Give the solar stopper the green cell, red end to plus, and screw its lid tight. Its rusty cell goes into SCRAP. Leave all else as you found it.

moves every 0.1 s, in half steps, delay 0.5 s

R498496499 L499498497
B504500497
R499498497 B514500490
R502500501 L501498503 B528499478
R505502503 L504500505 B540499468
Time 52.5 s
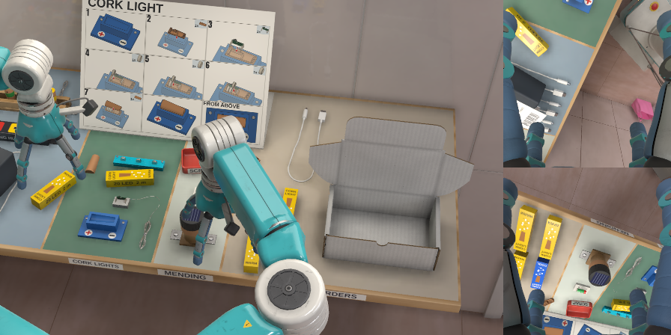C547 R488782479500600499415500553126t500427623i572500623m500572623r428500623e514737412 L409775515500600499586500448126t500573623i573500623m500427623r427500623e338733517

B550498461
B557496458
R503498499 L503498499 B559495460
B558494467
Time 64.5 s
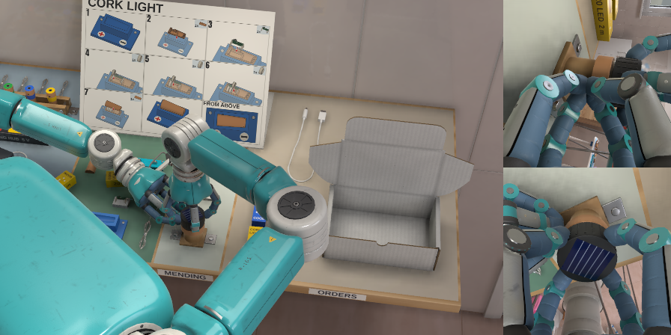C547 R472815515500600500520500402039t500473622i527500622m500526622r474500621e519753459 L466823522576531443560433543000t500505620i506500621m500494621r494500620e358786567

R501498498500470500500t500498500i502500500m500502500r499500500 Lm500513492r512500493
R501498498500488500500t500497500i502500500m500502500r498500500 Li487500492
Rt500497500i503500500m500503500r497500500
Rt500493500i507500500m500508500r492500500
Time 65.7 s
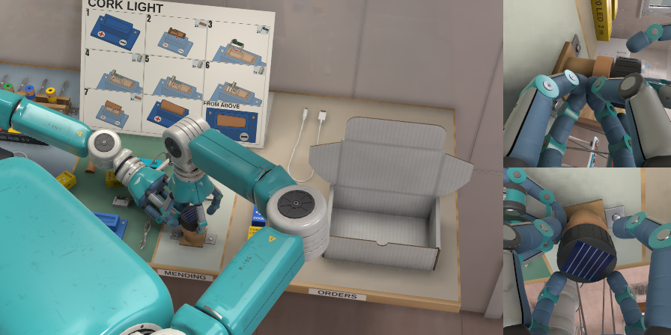C547 R473814515500600500539500408059t500463623i536500623m500536623r463500623e519753459 L466822522576531443560433543000t500505620i506500621m500493621r494500620e358786567

R498496499500606500500 Lt500506502m500495502r494500503
R498498499502606501500 L498498499i504500501r495500502
R499500497502604501500e500494500 Lm500498501r495500502
R501498498500604500500 Lr495500502
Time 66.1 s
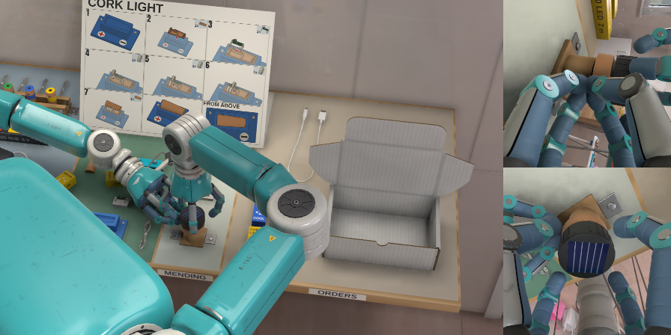C547 R473812514500600500489500401060t500463623i537500623m500537623r463500623e519751459 L465822521576531442560433543001t500507621i507500622m500492622r493500621e357786567

R500496500499606502500 Lr495500502
R498496499499606502500e496492503 Lr494500502
R498498499500604500500
R498498499500604500500 Lr494500503
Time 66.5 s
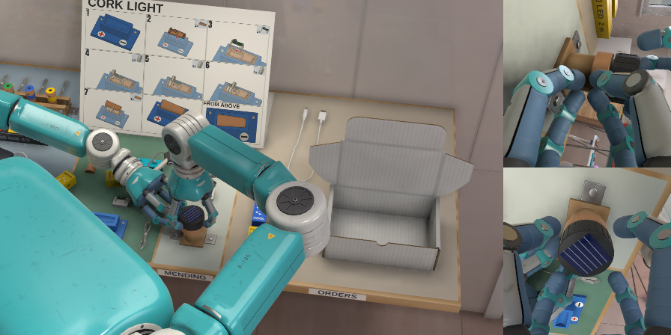C547 R473813514500600500422500438060t500463623i537500623m500537623r463500623e518749459 L465822522576531442560433543012t500513623i512500623m500488623r490500622e357786567

R499496497502604501500e500492500 Lr494500503
R501496498502604501500
R500498500500604500500e495488502
R498498499499606502500 Lr494500503
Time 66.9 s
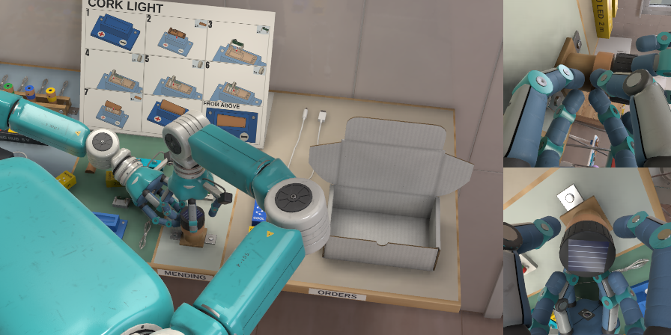C547 R473812515500600500401500511060t500463623i537500623m500537623r463500623e518748459 L465822522576531442560433543012t500513623i512500623m500487623r488500622e357786567

R498496499499606502500
R501496498500606500500e496484500
R499498497500604500500
R499498497502604501500
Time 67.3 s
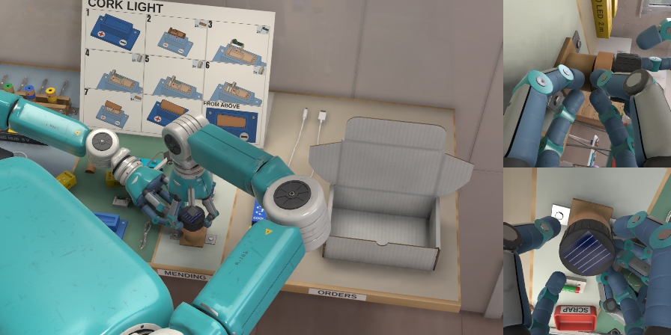C547 R473812515500600500438500578060t500463623i537500623m500537623r463500623e517746459 L465822522576531442560433543012t500513623i512500623m500487623r488500623e357786567

R501498498502604501500
R498498499500604500500e493484501 Lr494500503
R498498499499604502500
R498498499500604500500
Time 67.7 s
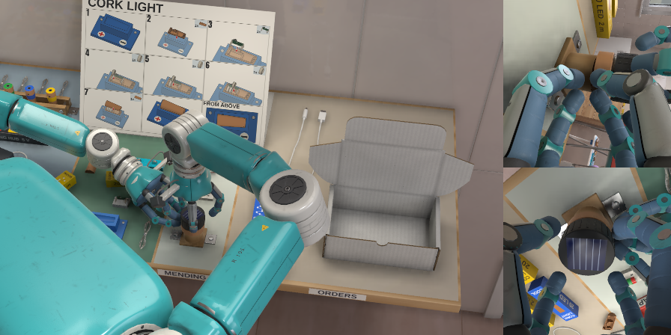C547 R473812515500600500512500599060t500463623i537500623m500537623r463500623e517743459 L465822522576531442560433543012t500513623i512500623m500487623r487500623e357786567

R501500498500602500500t500504500i496500501m500495500r504500500e493484501 Lt500496500i497500501m500503500r501500502
R499504497502586501500t500512500i489500501m500488500r512500500 Lt500492496i491500495m500511494r510500495
R499506497502562501500t500512500i488500500m500487500r512500500 Lt500482489i476500484m500525484r524500484
R499504497500534500500t500504499i494500498m500493498r506500498 Lt500477483i469500474m500532474r532500473
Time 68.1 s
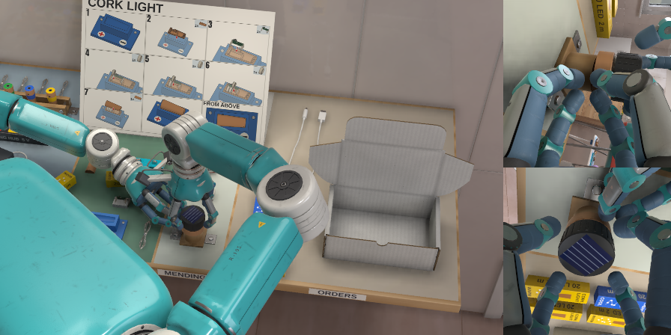C547 R473812515500600500578500562060t500463623i537500623m500537623r463500623e516740459 L465822522576531442560433543012t500513623i512500623m500487623r487500623e357786567

Rt500513494i479500490m500479490r520500491 Lt500484489i477500483m500524483r524500482
Rt500526485i463500477m500464477r534500478 Lt500504503i504500503m500496503r496500503
Rt500533479i456500468m500457468r542500469 Lt500504501i502500501m500498501r499500500
Lt500502500i501500500m500500499r501500499
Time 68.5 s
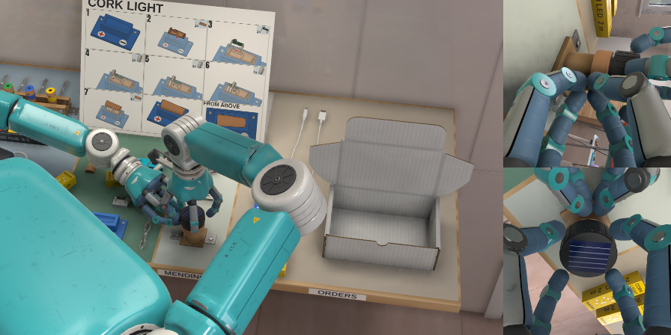C547 R473814514500600500600500504043t500472624i530500624m500529624r471500623e515738460 L465822521575531442560433543000t500507621i507500620m500494620r493500621e357786567

R501498498500498500500r540500471 L503498495t500501500i501500500m500499500r499500500
R501498498500494500500 L508498490t500494497i492500495m500509495r509500495
R501498498500482500500 L509498491t500486492i481500487m500520487r519500487
R501498498500466500500 L508498489t500480486i472500477m500529476r528500477
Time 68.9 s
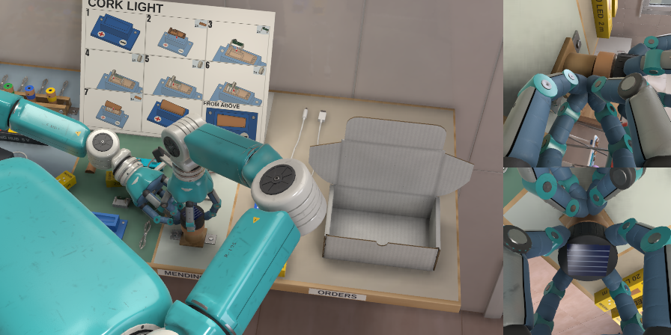C547 R473814515500600500600500499039t500474622i527500622m500526622r475500621e514738460 L465822522575531442560433543003t500509622i509500622m500492622r492500622e357786567

R501498498500446500500 Lt500481487i472500478m500529476r528500477
R501498498501428498500 Li474500479m500527477r527500478
R501498498501410498500e502508501 Lt500483488i475500480m500527478r526500479
R501496498500398500500 Lt500484489i475500481m500526479r526500480
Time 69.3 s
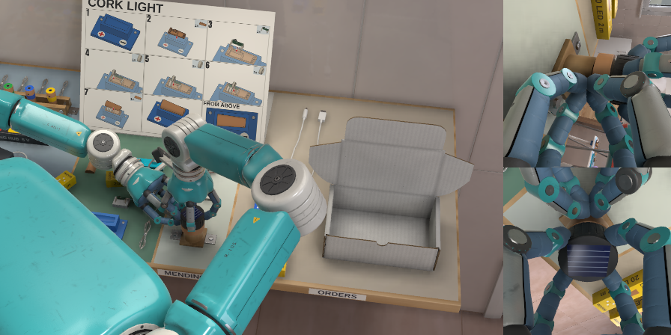C547 R473814515500600500600500505039t500474622i527500622m500526622r475500621e515739460 L466822521576531443560433543000t500506620i507500620m500494621r494500620e358786567

R499496497500394500500 Li476500481m500525480r525500481
R499496497501392498500 Lt500485490i476500482
R499496497501390498500e502510501 Li477500482m500524481r524500482
R499496497499392497500 Lt500486491i478500484m500524482r523500483
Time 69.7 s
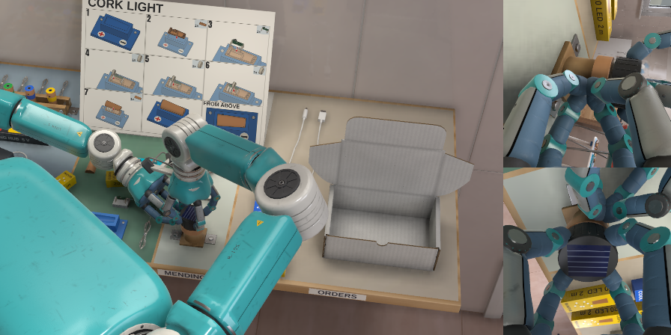C547 R473814515500600500584500554039t500474622i527500622m500526622r475500621e516741460 L466822521576531443560433543000t500505620i506500620m500494620r495500620e358786567

R499496497498392499500 Lm500523483
R500496496500390500500e502508501 Li479500484r522500484
R500496496500392500500 Lt500487491m500522483
R500496496501392498500 Lt500487492i479500485m500522484r521500485
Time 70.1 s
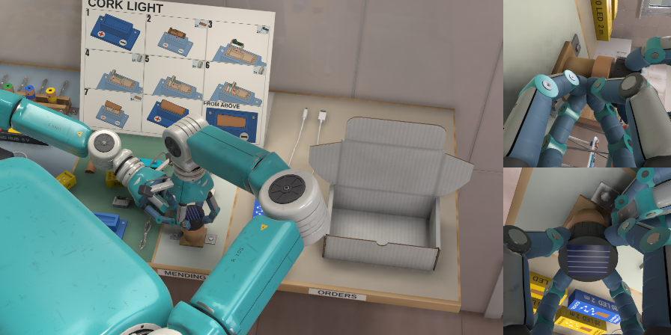C547 R473814515500600500519500598039t500474622i527500622m500526622r475500621e517744459 L466823521576531443560433543000t500505620i506500620m500494621r495500620e358786567

R500496496501390498500 Li480500485
R502494496498392499500e499504502 Li480500486m500521485
R502494496498392499500 Lr520500486
R500494496499392497500 Lt500488492i481500486
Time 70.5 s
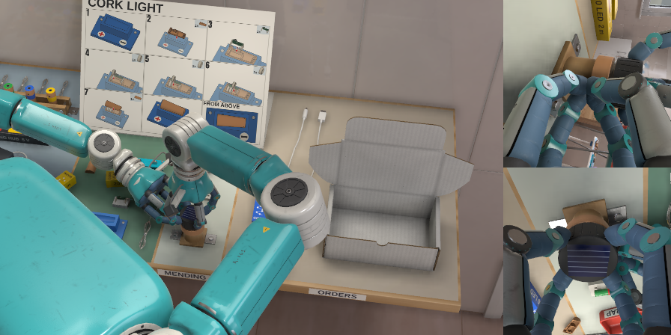C547 R473814515500600500443500582039t500474622i527500622m500526622r475500621e517746459 L466822521576531443560433543000t500505620i506500620m500494621r495500620e358786567

R500492496501392498500 Lt500488493i481500487m500520486
R502492496501392498500 Li482500487r519500487
R502492496499392497500e501498498
R502490496499390497500e501498498 Lt500489493i482500488m500519487
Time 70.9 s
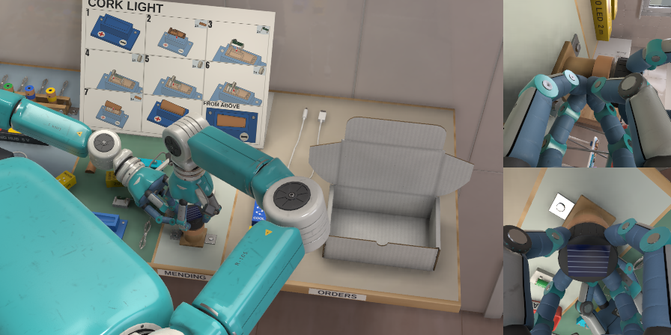C547 R472814515500600500401500515039t500474622i527500622m500526622r475500621e518748459 L466822521576531443560433543000t500506620i506500620m500494621r495500620e358786567

R502490496499392497500 Li483500488r518500488
R502490496500392500500 Lt500489494i483500489m500518488
R499494497500390500500e499504502 L505498487t500490494i484500489r517500489
R499494497501396498500
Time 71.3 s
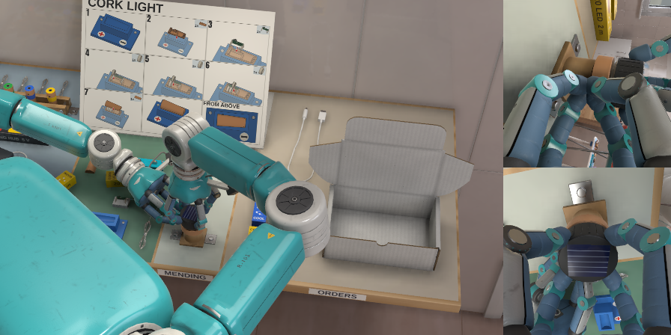C547 R472814515500600500421500439039t500474622i527500622m500526622r475500621e518750459 L466822522576531443560433543000t500506620i506500620m500494621r495500620e358786567

R499494497501414498500i458499469m501458469r540499472 L506498485i484500490m500517489r516500490
R499494497500436500500 Li485500490
R501492498500464500500
R502490496 Lt500491495i485500491m500516490r515500491
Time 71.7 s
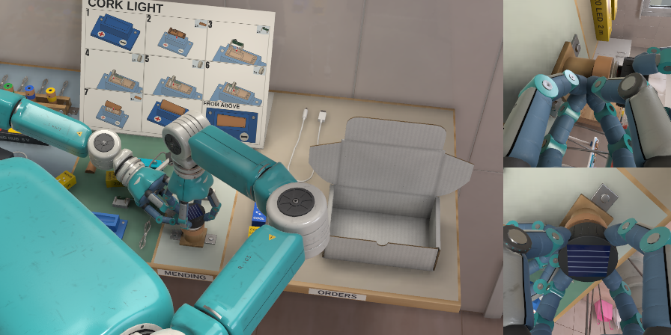C547 R473812515500600500490500400039t500474622i527500622m500526622r475500621e519751459 L466822522576531443560433543000t500506620i506500620m500494621r495500620e358786567

R500486496 L499496490t500497498i492500495m500509494r508500495
R499486497 L488494498t500509501i506500500m500494499r493500500
R499486497 L476490510t500516502i516500502m500484501r483500502
R498490499 L467482523t500515502i516500502m500484502r484500502e465480497
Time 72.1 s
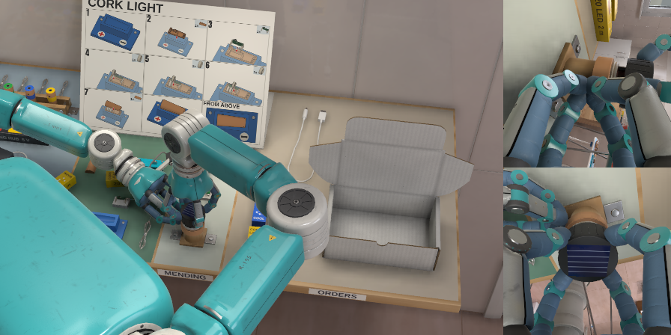C547 R473812515500600500538500408039t500474622i527500622m500526622r475500621e519752459 L466822522576531443560433543000t500506620i506500621m500494621r495500620e358786567

L457464533i512500502
L451444539i506500501r494500501
R499496497 L453434540
L460432540
